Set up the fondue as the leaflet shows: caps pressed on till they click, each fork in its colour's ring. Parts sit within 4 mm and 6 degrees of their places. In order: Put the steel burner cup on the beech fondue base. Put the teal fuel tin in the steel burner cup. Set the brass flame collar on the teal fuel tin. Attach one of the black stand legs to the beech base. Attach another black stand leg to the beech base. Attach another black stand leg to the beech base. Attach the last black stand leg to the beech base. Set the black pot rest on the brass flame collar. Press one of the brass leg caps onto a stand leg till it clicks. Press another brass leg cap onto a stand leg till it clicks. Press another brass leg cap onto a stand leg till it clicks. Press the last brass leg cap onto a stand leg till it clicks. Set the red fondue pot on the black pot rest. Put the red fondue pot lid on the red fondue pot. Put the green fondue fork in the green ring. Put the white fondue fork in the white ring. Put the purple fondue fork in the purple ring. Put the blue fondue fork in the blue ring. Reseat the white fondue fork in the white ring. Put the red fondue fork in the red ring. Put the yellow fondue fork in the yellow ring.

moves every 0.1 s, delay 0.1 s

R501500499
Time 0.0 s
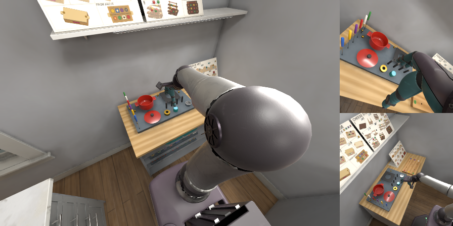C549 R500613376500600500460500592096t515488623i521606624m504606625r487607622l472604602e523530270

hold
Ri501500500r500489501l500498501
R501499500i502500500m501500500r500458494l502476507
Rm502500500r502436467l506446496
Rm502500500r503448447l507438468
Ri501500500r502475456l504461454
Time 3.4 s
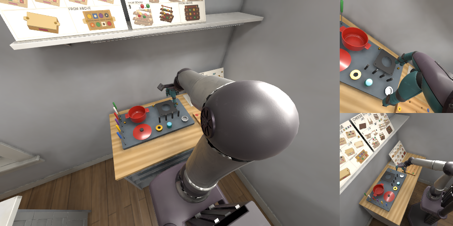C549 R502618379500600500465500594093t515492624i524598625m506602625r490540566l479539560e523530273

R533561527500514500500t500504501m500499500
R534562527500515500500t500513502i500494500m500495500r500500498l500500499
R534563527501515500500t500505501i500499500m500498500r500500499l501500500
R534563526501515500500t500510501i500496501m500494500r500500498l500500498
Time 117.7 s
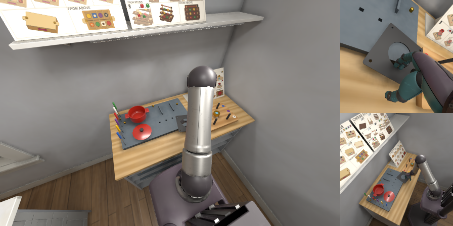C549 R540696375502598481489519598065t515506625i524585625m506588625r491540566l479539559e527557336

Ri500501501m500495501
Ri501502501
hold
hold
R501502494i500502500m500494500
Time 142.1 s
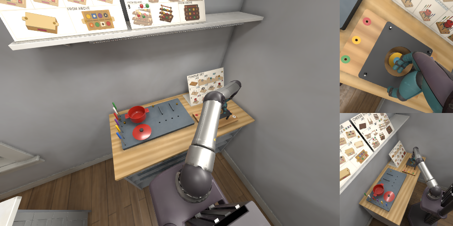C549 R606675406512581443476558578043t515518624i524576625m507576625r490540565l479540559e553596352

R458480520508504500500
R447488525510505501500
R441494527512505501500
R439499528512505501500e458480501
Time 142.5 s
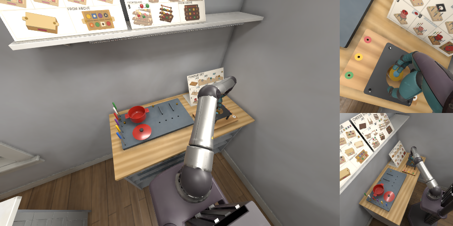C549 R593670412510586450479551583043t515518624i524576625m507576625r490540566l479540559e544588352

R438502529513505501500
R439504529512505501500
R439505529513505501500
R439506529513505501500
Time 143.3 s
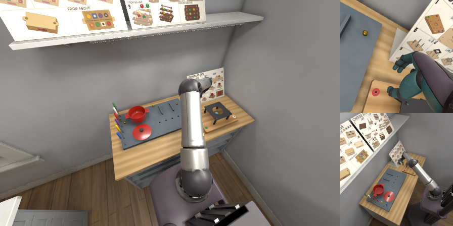C549 R555674433503597474488526596043t515518624i524576625m507576625r490540566l479540559e521579351

R440513528513505501500
R440516528513505501500
R441519527512505500500
R444523526512505501500
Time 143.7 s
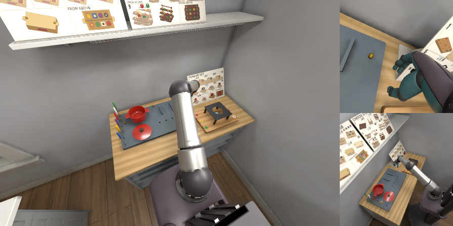C549 R535678443501599487494513599043t515518624i524576625m507576625r490540566l479540559e511581351

R449527524511504501500
R460530519509504501500
R472531512
R485523507
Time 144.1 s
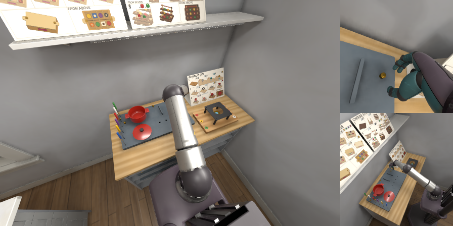C549 R520687451500600498498502600043t515518624i524576625m507576625r490540566l479540559e503587352

R493513502502501500500
hold
R499500499501500500500
hold
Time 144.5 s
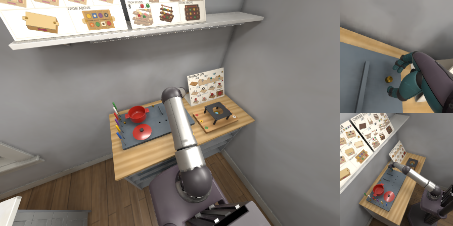C549 R517692452500600500500500600043t515518624i524576625m507576625r490540566l479540559e501591353

hold
R501499499
hold
R501503499t500504500i500496500m500496500
R501509500
R501514500t500504500m500496500e499514504
R501515500t500504500i500496500m500496500
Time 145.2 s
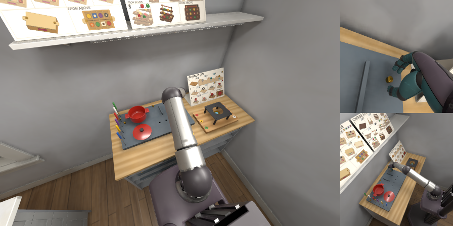C549 R517693452500600500499500600038t515521624i524573625m507573625r490540566l479540559e502592354

R500513499m500496500
R500509499t500503500i500497500m500496500
Rt500503500i500497500m500496500
Rt500503500i500497500m500496500
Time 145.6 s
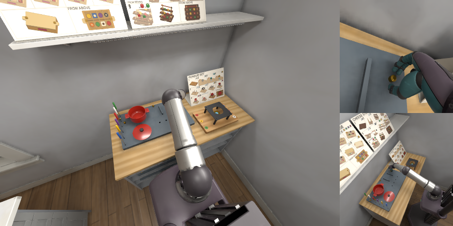C549 R517697452500600500499500600031t515524624i524570625m507569625r490540566l479540559e502595354

R500500499t500503500i500497500m500496500
Rt500504500i500497500m500496500
Ri500497500m500496500
Rt500504500i500497500m500496500
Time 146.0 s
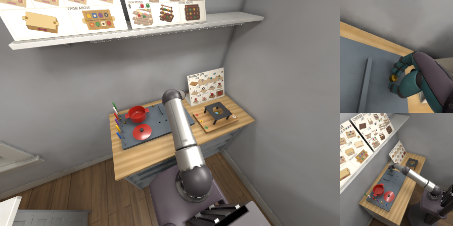C549 R517698452500600500499500600023t515527624i524566625m507564625r490540566l479540559e502596355

Rt500504500i500497500m500496500
Ri500497500m500496500
Rt500504500i500497500m500496500
Rt500502499i500501500m499499499
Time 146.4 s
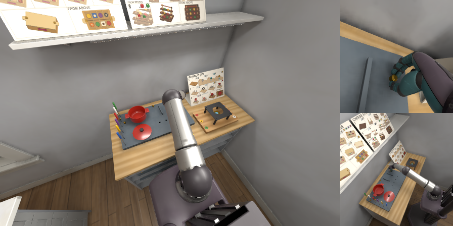C549 R517698452500600500499500600014t515532624i524562625m507559625r490540566l479540559e502596355

Rt500507498i500499499m499497498r500500498l500500499
Rt501510497i499497499m499496498r500500497l500500497
hold
Rt500510497i499495499m500494498r500500497
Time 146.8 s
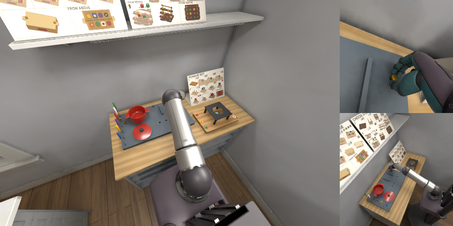C549 R517698452500600500499500600011t516534624i524562625m506559625r490540564l479540558e502596355

Rt500510497r500500497l501501498
R502494499i499494498m500493497l501501498
R504484498t500511496r500500497l501501498
R514473497500502500500l500500498
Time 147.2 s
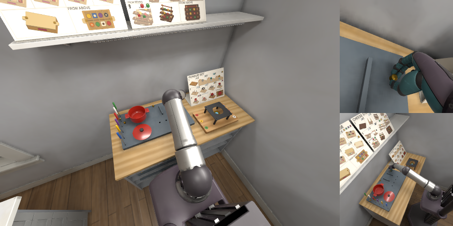C549 R517698452500600500499500600010t516535624i523561625m506558625r490540561l479540555e502596355

R527464495500504500500r500501497l500500498
R542462492500507500500
R552464491500508500500r500501498l500501498
R559468489500509500500
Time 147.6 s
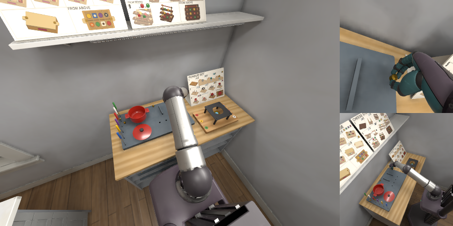C549 R524688452500600500503500600010t516535623i523561625m506558625r490541558l479541553e504589353

R563471489500510500500e519485498
R565474489500510500500t499511497r499501499
R565477489500510500500
R566479489500510500500
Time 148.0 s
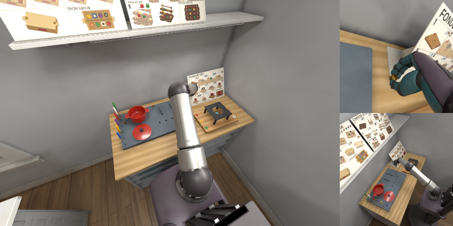C549 R543679449500600500513500599010t516535623i523561625m506558625r490542557l478541551e510583352

R566480488500511500500
R567481488500511500500
R567482489500511500500
R567483489500510500500e526506503
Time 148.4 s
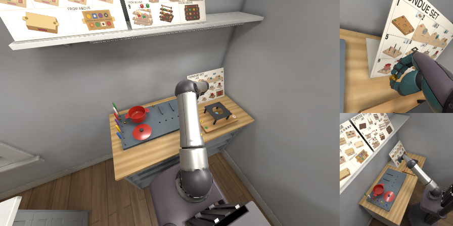C549 R564673445500600500525500597010t515534624i523561625m506558625r490542556l478542551e518580352

R568485488500510500500
R568487488500510500500
R568488488500511500500
R566492488500511499500
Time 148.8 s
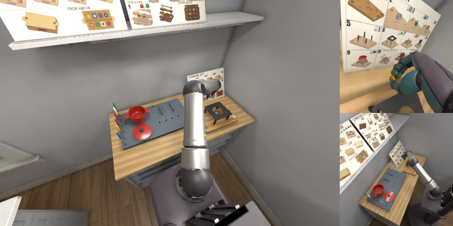C549 R586668442500600500535500594010t515534624i523561625m506558625r490542556l478542551e527582352

R563497489500510499500
R553505490500508499500
R540513492501506500500
R525516494501504500500
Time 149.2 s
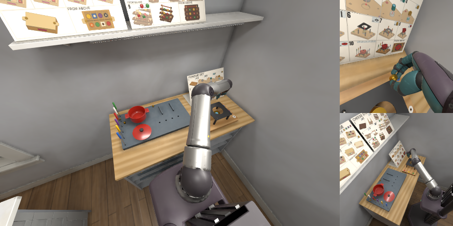C549 R606667439500600500546500589010t515534624i523561625m506558625r490542556l478542551e538587353

hold
hold
hold
hold
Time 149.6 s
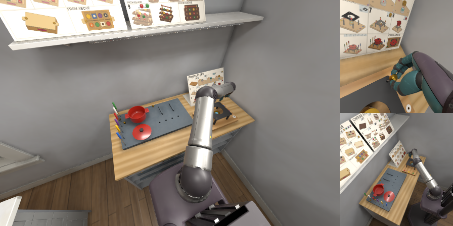C549 R612671438500600500549500587010t515534624i523561625m506558625r490542556l478542551e542591353

R500500498
R500502498501500499500
R500504498502500499500
R499505497503500499500
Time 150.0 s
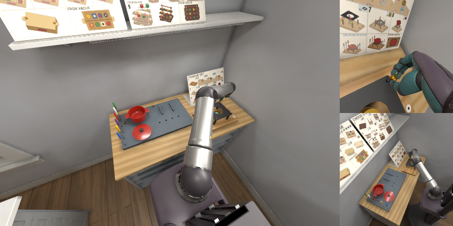C549 R612672438500600501549499587010t515534624i523561625m506558625r490542556l478542551e542591353

R499505497504500498500
R499506497504500498500
R500506496504500498500
R499507497
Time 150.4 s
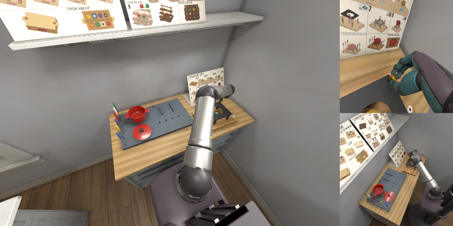C549 R612674438502600505549495587010t515534624i523561625m506558625r490542556l478542551e542589353

R500506497
R499506498
R499506498
R499506498
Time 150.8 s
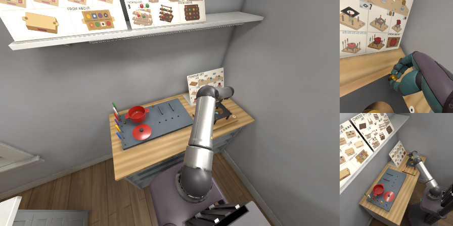C549 R612676437503600506549493587010t515534624i523561625m506558625r490542556l478542551e543589352

R499505499e498507503
R499505499
R499504499
hold
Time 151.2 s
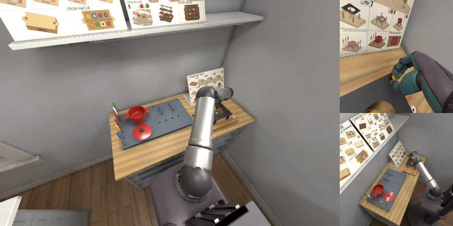C549 R612678437503600506549493587010t515534624i523561624m506558625r490542556l478542551e543590353

hold
Rt499513496i500494498r500501499
R500499499t500515495i499493498m500492497
Rt500517494i499492498m500491496
hold
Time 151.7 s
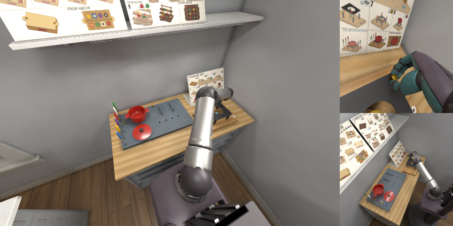C549 R612678438503600506549493587009t514535624i524560624m506558625r490543556l478542551e543591353

hold
hold
hold
Rt501516494m499492496
R499499498t500508498i499497499m499496498
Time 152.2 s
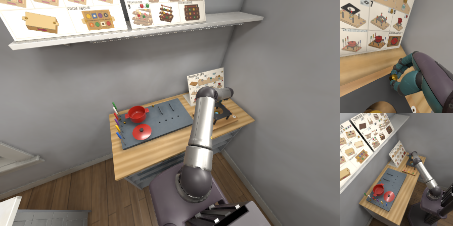C549 R612678438503600506549493587009t514535624i523560625m507558625r490543556l478542551e543591353

Rt500499500i500501500m500501500
Rt500497500i500502500m501502500
Rt500496500i500504500m501504500
Ri500503500m500503500
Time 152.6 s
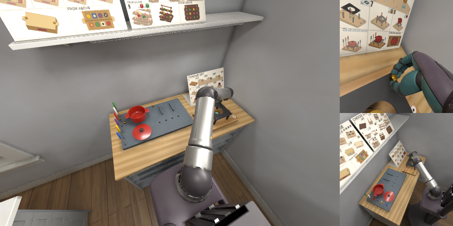C549 R612678437503600506549493587013t514533624i523562625m507560625r490543556l478542551e543591353

Ri500501500
Ri500499500
hold
R500496499t500498500
R499491499
R499485499t500499500m500502500r500500501l500500501
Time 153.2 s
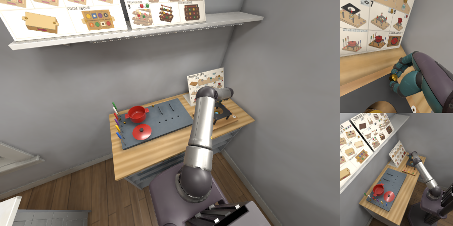C549 R612678437503600506549493587017t514531624i523563625m507562625r490543556l478542551e543591353

R498481499i500501500r500500503
R499484498t501500500m500502500r500499503l501498505
R499489498r500498507l500499503
Ri500501500r500499504l501497504
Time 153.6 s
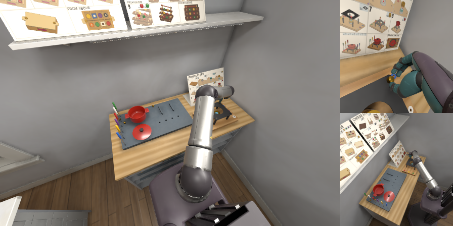C549 R612674438503600506549493587019t514530624i523563625m507564625r490542558l478541553e542588353

Rr500501504l501498503
Rr500500502
Rr500500502l500500502
Rt500499501
Rr500499501
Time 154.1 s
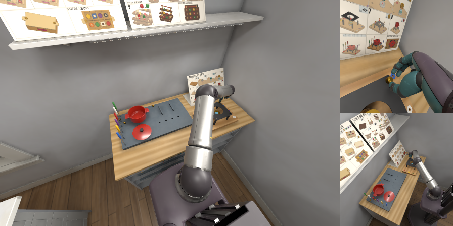C549 R612673437503600506549493587020t515529624i523564625m507564625r490541565l479538558e541587352

Rr500499501l500501501
hold
Rr500500501
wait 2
R487493499500498500500t500493500i500507501m500508501
R473488500500496500500t500489500i500511501m500511501
R454486501500493500500m500510500
